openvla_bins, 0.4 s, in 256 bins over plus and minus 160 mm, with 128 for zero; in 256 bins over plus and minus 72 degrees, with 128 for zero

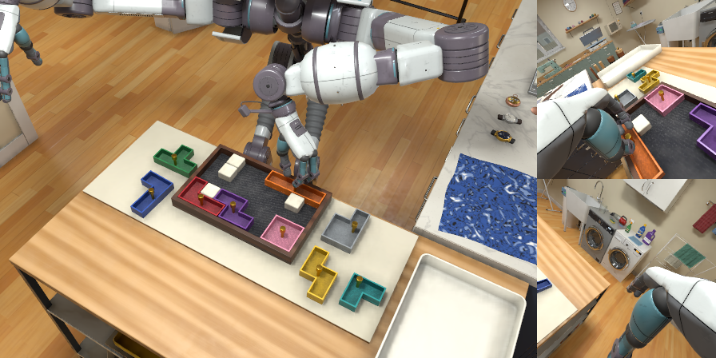R -600 -247 1220, -2 65 76, -27 73 -63, 119, tips 21 -14 152, 30 130 154, 6 130 155. L 66 -10 1333, -6 72 69, -73 -50 46, 20, tips 21 -38 153, 34 -78 155, 8 -78 154. Base. Camera 1092, 2 -65 -76

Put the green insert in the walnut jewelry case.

128 128 128 128 128 128 255 128 128 128 128 128 128 128 128 128 59 107 136 130 157 160 58 128 128 128 128 128 128 129 128 128 128 128 128
